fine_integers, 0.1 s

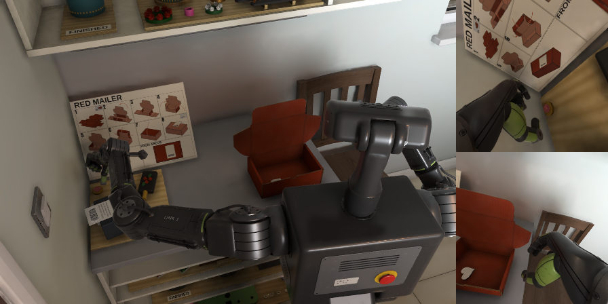R 518 -160 983, 9 41 -91, 100 -1 10, 40, tips 15 20 124, 24 74 125, 6 74 125, -10 40 66, -22 39 60. L 538 684 861, -16 44 -88, -94 -35 0, 28, tips 16 -17 107, 16 -77 108, 6 -44 74, -10 -40 66, -21 -39 60. Base. Camera -445 299 1794, 75 -6 -66, -11 -99 -3
51838,-15985,98346,-20125,-20367,-5356,3958,1522,1962,12446,2361,7421,12547,629,7419,12523,-997,3998,6619,-2174,3921,5955,53807,68377,86084,-23058,15956,5731,2801,1634,-1729,10693,1641,-7708,10802,635,-4352,7433,-974,-3988,6594,-2093,-3898,5956,0,0,0

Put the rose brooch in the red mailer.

51834,-16023,98330,-20125,-20365,-5344,3956,1537,1965,12453,2358,7428,12544,626,7373,12568,-1000,4006,6650,-2119,3916,5881,53824,68914,85958,-22994,15947,5704,2839,1644,-1724,10693,1560,-7761,10788,636,-4353,7444,-981,-3978,6592,-2064,-3895,5954,1,-7,2
